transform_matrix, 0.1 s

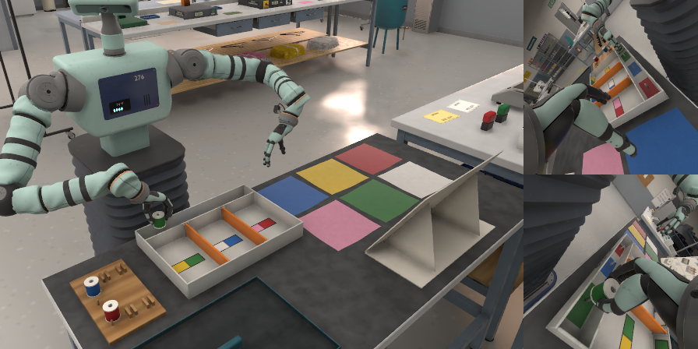R 314 -72 83, 0 0 -100, 1 100 0, 29, tips 12 19 104, 18 60 105, 4 60 105. L 381 337 176, 0 0 -100, -22 98 0, 81, tips 13 10 103, 18 -89 104, 3 -89 105. Base. Camera 1342 -539 856, -66 56 -50, 65 76 0
right matrix: -1.000 0.006 0.005 0.314 0.006 1.000 0.001 -0.072 -0.005 0.001 -1.000 0.083; gripper: 0.029; thumb: 0.012 0.019 0.104; index: 0.018 0.060 0.105; middle: 0.004 0.060 0.105
left matrix: -0.975 -0.220 0.003 0.381 -0.220 0.975 -0.003 0.337 -0.002 -0.004 -1.000 0.176; gripper: 0.081; thumb: 0.013 0.010 0.103; index: 0.018 -0.089 0.104; middle: 0.003 -0.089 0.105
base: 0.000 0.000 0.000

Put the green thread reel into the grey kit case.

right matrix: -1.000 0.006 0.004 0.314 0.006 1.000 0.001 -0.071 -0.004 0.001 -1.000 0.078; gripper: 0.014; thumb: 0.014 0.037 0.099; index: 0.017 0.049 0.102; middle: 0.004 0.054 0.103
